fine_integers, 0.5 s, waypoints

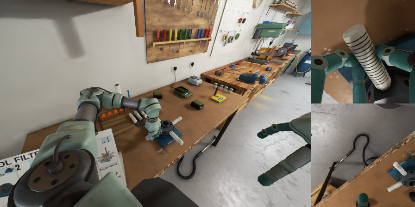R 366 -115 374, 0 0 -100, 0 100 0, 142, tips 0 -82 147, 71 41 147, -71 41 147. L 409 323 65, -1 0 -100, 24 97 0, 16, tips 0 26 146, 7 -10 140, -3 -10 139. Base. Head 38 36. Camera 95 55 627, 64 50 -59, 61 -79 0
36602,-11539,37390,-34,-31378,-5,14210,0,-8182,14668,7069,4080,14675,-7069,4080,14674,40946,32326,6545,-3816,-31100,55,1637,0,2619,14612,702,-954,14002,-327,-1002,13877,0,0,0,6606,6296

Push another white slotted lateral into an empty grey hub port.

36535,-11522,37415,-32,-31383,-2,14210,0,-8180,14669,7068,4079,14675,-7068,4079,14675,42053,32039,7018,-4055,-31293,25,1616,0,-1120,12402,-1000,1245,12401,1671,1396,11379,13,15,4,6603,6297
